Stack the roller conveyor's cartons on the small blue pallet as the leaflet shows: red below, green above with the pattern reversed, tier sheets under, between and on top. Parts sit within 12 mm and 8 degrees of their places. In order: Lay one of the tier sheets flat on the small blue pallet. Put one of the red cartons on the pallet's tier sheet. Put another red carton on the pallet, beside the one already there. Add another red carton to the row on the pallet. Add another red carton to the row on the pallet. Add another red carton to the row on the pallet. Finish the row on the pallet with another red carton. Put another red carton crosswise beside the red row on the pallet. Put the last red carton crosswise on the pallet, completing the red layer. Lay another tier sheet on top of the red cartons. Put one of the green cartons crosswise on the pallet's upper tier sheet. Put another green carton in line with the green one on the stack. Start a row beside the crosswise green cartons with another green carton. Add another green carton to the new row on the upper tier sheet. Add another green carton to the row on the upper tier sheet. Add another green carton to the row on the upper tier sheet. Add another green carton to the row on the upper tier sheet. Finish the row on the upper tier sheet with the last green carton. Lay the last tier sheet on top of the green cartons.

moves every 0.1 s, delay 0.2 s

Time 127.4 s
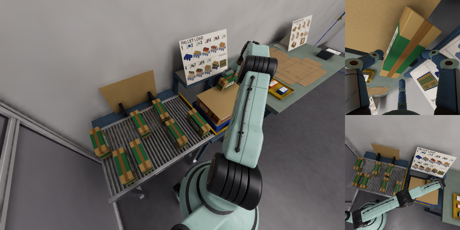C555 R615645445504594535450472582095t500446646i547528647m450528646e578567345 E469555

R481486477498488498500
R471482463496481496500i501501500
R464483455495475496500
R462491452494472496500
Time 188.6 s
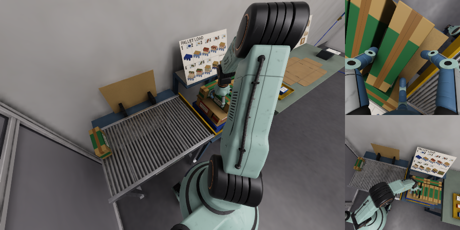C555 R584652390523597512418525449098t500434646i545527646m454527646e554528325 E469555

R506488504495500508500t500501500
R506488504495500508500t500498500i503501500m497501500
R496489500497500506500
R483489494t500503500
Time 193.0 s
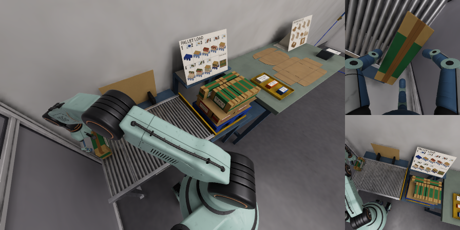C555 R389664321500600500417500444097t500443647i549528646m451528646e464564296 E469555

R500511500t500510499i496497500m505497500
Rt500497499i496497500m500500501
Rt500504499i495496499m505496499
Rt500513498i484489496m517489496
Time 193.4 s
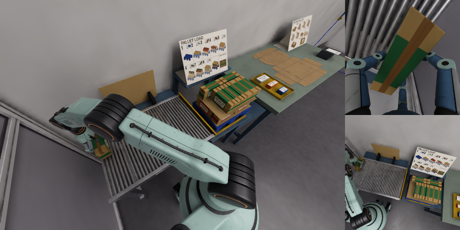C555 R389670321500600500417500444076t500453647i539524646m461523646e463568296 E469555

Rt500523496i474484492m527484492
Rt500524495i475484491m524484492
Rt500529493i480483492m519483493
Rt500530492i488482494m512483494
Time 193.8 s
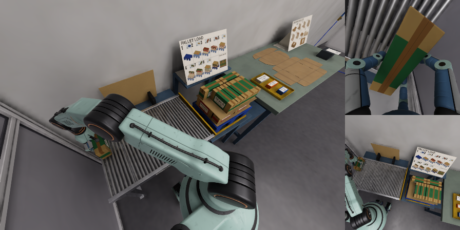C555 R389670321500600500417500444060t500453646i527521644m473521644e463568296 E469555

Rt500528494i491482495m510482495
Ri491481494m510481494
R500499500t500528493i492480494m509480494
R500492500
R500482501i493480494m508481494
R503467501i484485492m517485491
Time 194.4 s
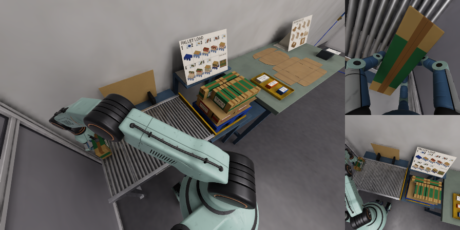C555 R389670321500600500417500444056t500453646i523519644m476519645e463568296 E469555

R507455502
R518449505
R531453509m513485493
R544463514500501500500
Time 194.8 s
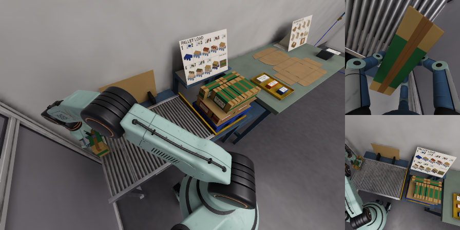C555 R391657321500600500417500444054t500453646i522520644m479519644e466559295 E469555

R554476516
R560488517i489484493m510484494
R562496518
R561499518
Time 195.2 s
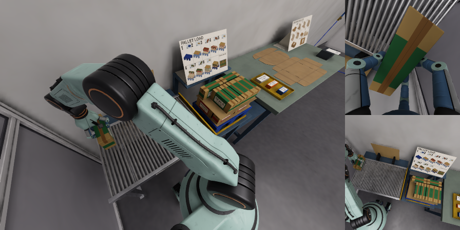C555 R408641326499600500417499444053t500453646i520520644m480520643e481539296 E469555

R562499518500501499500
R562499519
R561499518i489483493m510483493
R561500518
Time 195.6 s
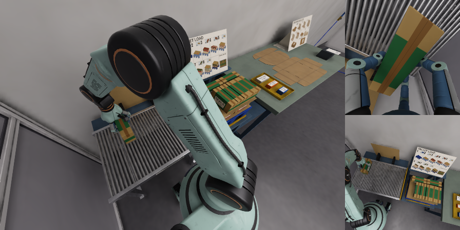C555 R435640334499600500417499445053t500453646i520520644m480520643e497526298 E469555

R561500518500501499500
R561499518
R562499518t500528493i490482493m510483494
R561499518
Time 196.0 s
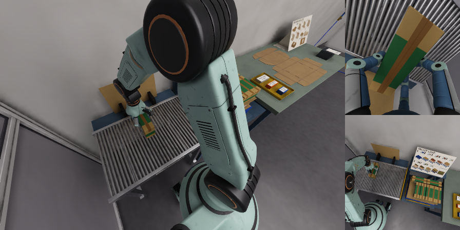C555 R462641342498600500416499446053t500453646i520520644m480519643e511519299 E469555

R561500519500501498500
R561500519i490482493m509482494
R562499519
R562499518
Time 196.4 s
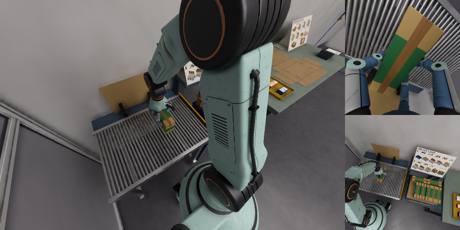C555 R488641349499600499416499446053t500453646i520519644m480519643e522515299 E469555

R562499518501501499500
R561499519
R561500519
R561500519
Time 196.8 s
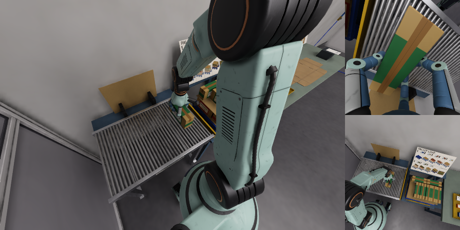C555 R515640357499600500415499447053t500453646i520519644m480519644e532513301 E469555

R561500520501501498500
R560503522503501495500i491481493m508482493
R558508524504500491500
R552512526507500487500
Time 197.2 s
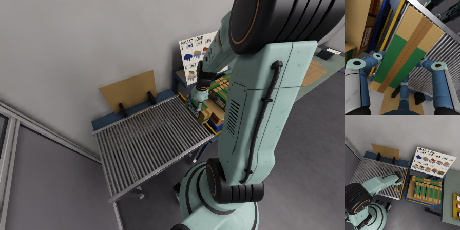C555 R542641365499600500415499448053t500453646i520519644m480519644e541515305 E469555

R544514526509500485500
R530512521508500488500
R519508514505500492500
R509503508503500495500i491481493m507482494
